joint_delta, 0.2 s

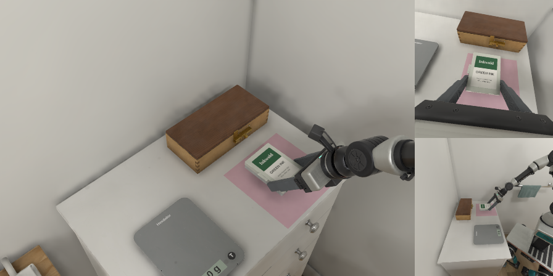R joints 29 32 49 118 -17 9 -22, 543 199 62, 41 43 -81, 72 -69 0, 92. Torso joints 146. Camera -47 371 874, 65 3 -76, 4 -100 0

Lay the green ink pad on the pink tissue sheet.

R569577520427468550439478
